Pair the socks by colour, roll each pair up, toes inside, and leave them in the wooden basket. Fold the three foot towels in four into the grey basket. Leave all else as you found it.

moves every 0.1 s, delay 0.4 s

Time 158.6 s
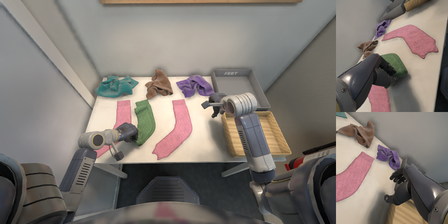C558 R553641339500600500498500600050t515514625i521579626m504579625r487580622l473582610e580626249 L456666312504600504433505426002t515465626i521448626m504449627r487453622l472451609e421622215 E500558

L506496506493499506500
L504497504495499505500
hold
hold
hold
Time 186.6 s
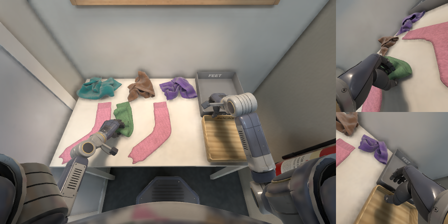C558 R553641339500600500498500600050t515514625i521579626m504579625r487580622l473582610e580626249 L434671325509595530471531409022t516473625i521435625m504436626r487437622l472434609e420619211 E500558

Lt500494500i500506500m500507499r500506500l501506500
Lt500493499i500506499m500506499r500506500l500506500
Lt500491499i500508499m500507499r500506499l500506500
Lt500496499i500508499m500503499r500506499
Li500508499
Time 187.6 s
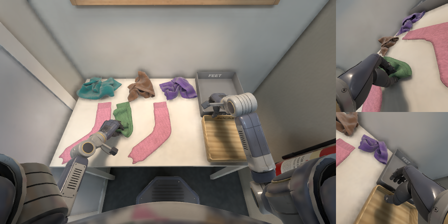C558 R553641339500600500498500600050t515514625i521579626m504579625r487580622l473582610e580626249 L434671325509595530471531409008t515468626i522446627m504445626r487452622l472451610e420619211 E500558

hold
L500502499i499509496
hold
L500502500
L500503500
hold
L500503499
L500504500
hold
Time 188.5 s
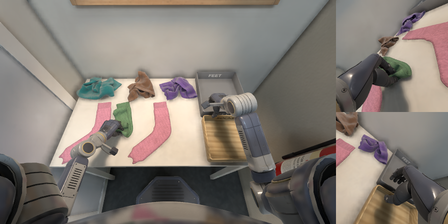C558 R553641339500600500498500600050t515514625i521579626m504579625r487580622l473582610e580626249 L434671325509595530471531409005t515467626i521448626m504446627r487452622l472451610e420619211 E500558

hold
L500504500m500507497
L501505500
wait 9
L501502497498500500500
L502500493497500500500
L503497490497499501500
L503495486496499501500
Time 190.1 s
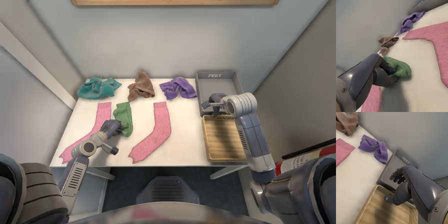C558 R553641339500600501498499600050t515514625i521579626m504579625r487580622l473582610e580626249 L434671326509595530471532410004t515467626i521448626m504447626r487452622l472451610e420619212 E500558

L504494483495497501500
L505495482495496501500
L505496482495495501500
L506497482495495501500
L505497483496496501500
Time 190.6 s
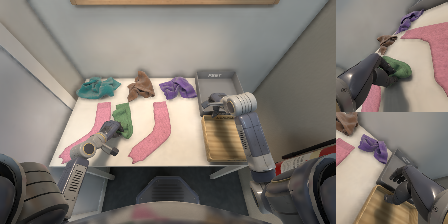C558 R554641339500600500498500600050t515514625i521579626m504579625r487580622l473582610e580626248 L435670322508596527472528408005t515467626i521448626m504447626r487452622l472451609e421619208 E500558

L504498484496496501500
L504499487497497501500
L503500490498498500500
L501500494498499500500
hold
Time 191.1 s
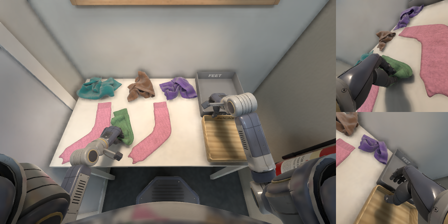C558 R553641339500600500498500600050t515514625i521579626m504579625r487580622l473582610e580626249 L438668312504598518480518404004t514467626i521448626m504447626r487452622l472451609e427616201 E500558

hold
hold
hold
L501496500498499500500
L500493502495498501500
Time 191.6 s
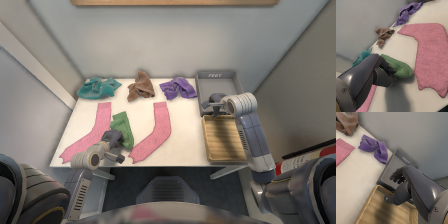C558 R553641339500600500498500600050t515514625i521579626m504579625r487580622l473582610e580626249 L439668308503599514483514402004t514467626i521448626m504447626r487452622l472451609e429615198 E500558

L500489504492496501500
L499487506490495502500
L499487509488495502500
L498488510487494501500
L498488512487494501500
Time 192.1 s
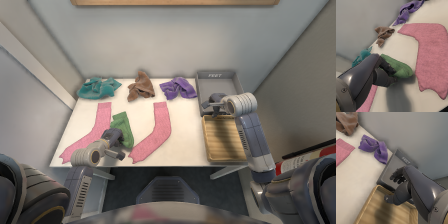C558 R554641339500600500498500600050t515514625i521579626m504579625r487580622l473582610e580626249 L439666308502600508485509401004t514467626i521449626m504447626r487452622l472451609e431617200 E500558

L498490514487494501500
L498492515488495500500
L498493515489495500500
L498495513491496501500
L498497510493497501500
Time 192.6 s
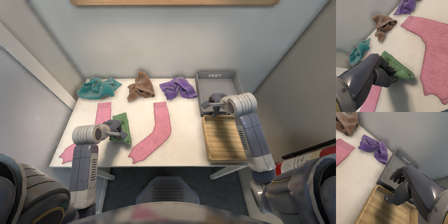C558 R553641339500600500498500600050t515514625i521579626m504579625r487580622l473582610e580626249 L438660314500599486496486401004t514468626i521449626m504447626r487452622l472451609e439628219 E500558

L499498504
hold
L500499499
hold
hold
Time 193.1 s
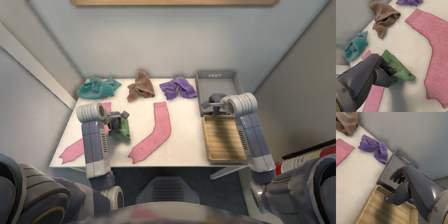C558 R553641339500600500498500600050t515514625i521579626m504579625r487580622l473582610e579626248 L437657320501595469504469405004t514468626i521449626m504447626r487452622l472451609e450632242 E500558

L499500504498499500500
L498500508497498499500
L497501511495497499500
L497502514493497500500
L497502516493497500500
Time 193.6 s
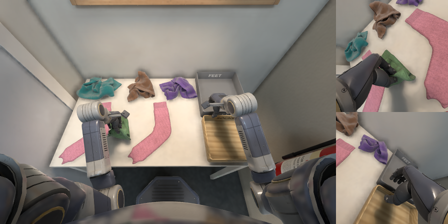C558 R553641339500600500498500600050t515514625i521579626m504579625r487580622l473582610e579626248 L437657320501595469504469405004t514468626i521449626m504447626r487452622l472451609e450632243 E500558

L496502516492496499500
L496502514492496499500
L497503513492496500500
L497506512492496500500
L497508512492497499500
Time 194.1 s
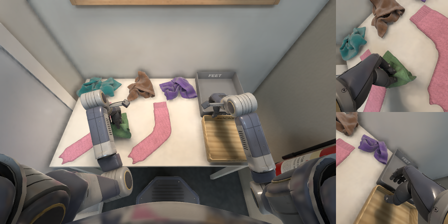C558 R553641339500600500498500600050t515514625i521579626m504579625r487580622l473582610e579626248 L436658328504591458509458410004t514468626i521449626m504447626r487452622l472451609e455630256 E500558

L497510510493497498500
L497512509493497499500
L497514508493498499500
L497515507493498499500
L498513504495498499500
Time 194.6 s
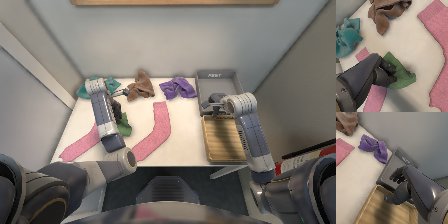C558 R553641339500600500498500600050t515514625i521579626m504579625r487580622l473582610e579626248 L434660334509583446513445418004t514468626i521449626m504447626r487452622l472451609e458625272 E500558

L499509503497499499500
hold
hold
hold
L500500499
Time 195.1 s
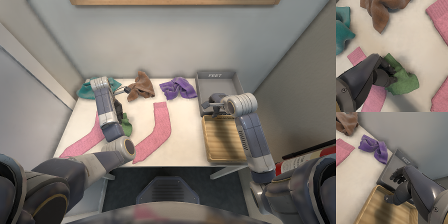C558 R553641339500600500498500600050t515514625i521579626m504579625r487580622l473582610e579626248 L433668338514575435515434427004t514468626i521449626m504447626r487452622l472451609e456620280 E500558

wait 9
Li499505498
L500499498t502480494i499504498m501504498r500498500l499498500
L500498497t502491497i500494500m500496499r500492500l499493500
L500498497t501500498i500490500m500490499r500488500l499486501
L500498498t501503499i500490499m500491499r501491500l500488500
L500498498t500505499i500492498m500493499r501491500l501494499
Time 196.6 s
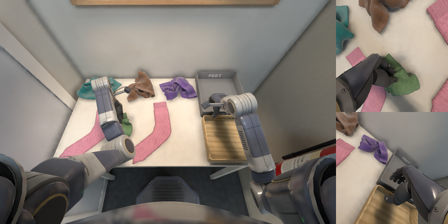C558 R553641339500600500498500600050t515514625i521579626m504579625r487580622l473582610e579626248 L433669338514575435515433427004t514468626i521449626m504447626r487452622l472451609e456620281 E500558

L500498498t500504499i500496499m500497500l501496499
L500499498t500501500i500499500m500499500
hold
L500499499500499500500t500496500i500499500r500503500l500502500
Lt501491498i500502500m500502500r500504500l500504500
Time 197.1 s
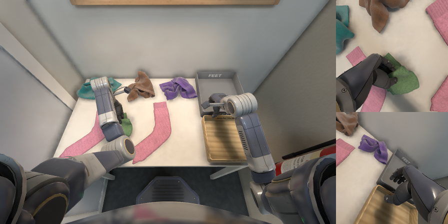C558 R553641339500600500498500600050t515514625i521579626m504579625r487580622l473582610e579626248 L433668338514575435515433427017t515469625i521437625m504437625r488439622l472437609e456620281 E500558

L500500499t501490497i500503499
Lt500494499r500502500e503498502
Lt500499500i500501500r500502500
L500499501t500502501i500499501
L499499503l500501500
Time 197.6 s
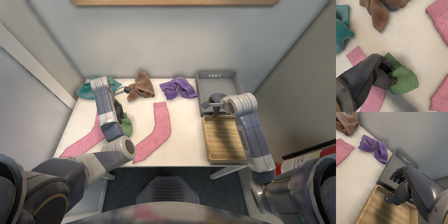C558 R553641339500600500498500600050t515514625i521579626m504579625r487580622l473582610e579626248 L433667337515574435516433427015t515467624i521436625m504437625r488439622l472437609e456620281 E500558

L498499506r500501500
L497498509t500501500l500502500
L497497509
L498496508502500501500
L499493505504500501500
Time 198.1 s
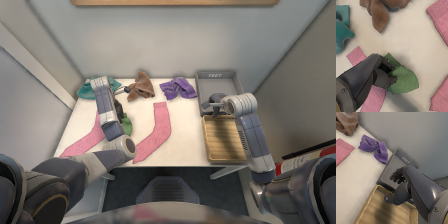C558 R553641339500600500498500600050t515514625i521579626m504579625r487580622l473582610e579626248 L433668338515574435516433427011t515464623i521438625m504438625r488441622l472439609e457620282 E500558

L499489504506500501500
L500488502506501501500
L500487501506501501500t500501500
L499487500505500501500
L499489500503499501500
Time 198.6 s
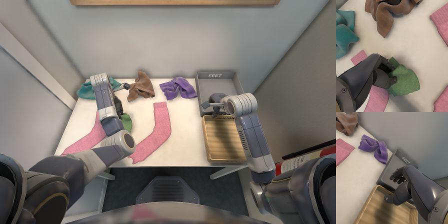C558 R553641339500600500498500600050t515514625i521579626m504579625r487580622l473582610e579626248 L432666342514576436516435426013t515466624i521437625m504438625r488442622l472441609e456618285 E500558

L500492500502500501500t500503501i500499500m500499500r500494500l500493500
hold
hold
hold
Lt500501500
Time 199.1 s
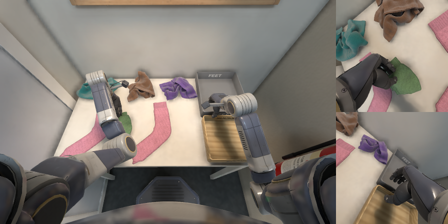C558 R553641339500600500498500600050t515514625i521579626m504579625r487580622l473582610e579626248 L432660344512582445518443420014t515467624i521437625m504438625r488442622l472441609e457619283 E500558

L500500498501500500500t500506500i500495500m500495500r500495500l500495500
L501500495504500500500t500514500i500487500m500486500r500487500l500487500
L501500492507500501500r500490500
L502499489510501502500r500492500
L503499487513501502500
L503500485514501502500
